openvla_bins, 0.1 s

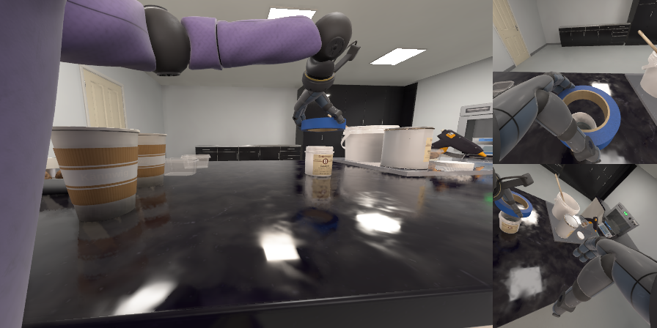R 305 -199 140, 0 99 14, 65 -11 76, 83, tips 17 -11 104, 26 92 107, 7 92 107. L 199 -112 454, 51 76 40, 50 12 -86, 83, tips 17 21 99, 26 -96 104, 7 -96 104. Camera 97, 0 -99 -14

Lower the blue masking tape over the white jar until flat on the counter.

128 128 128 128 128 128 255 128 128 128 128 128 128 128 128 128 128 133 129 128 128 128 255 128 128 128 128 128 128 128 128 128
